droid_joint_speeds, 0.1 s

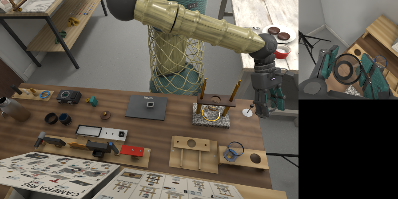R joints 111 24 62 101 63 58 86, 879 5 237, 64 3 -77, 5 -100 0, 54. Torso joints 619. Camera 1103 -476 846, -57 9 -81, 30 95 -11

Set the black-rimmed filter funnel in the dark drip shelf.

[0.17, -0.14, 0.07, 0.35, 0.12, 0.56, 0.71, 0.60, 0.001]
